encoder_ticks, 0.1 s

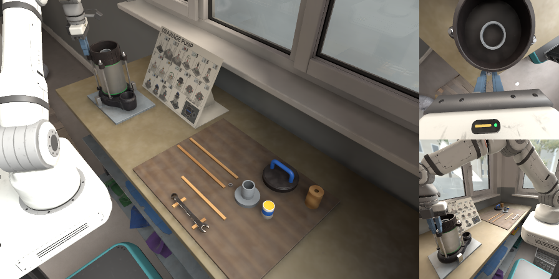R joints -56 45 70 0 64 90, 432 548 240, 1 1 -100, -57 -82 -1, 13. Torso joints 563. Base. Camera 45 -650 809, 49 55 -68, 74 -67 -1
1413,2560,2850,2048,2775,3077,13,563,0,0,2048

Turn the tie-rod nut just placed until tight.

1415,2565,2842,2050,2777,3396,9,563,0,0,2048
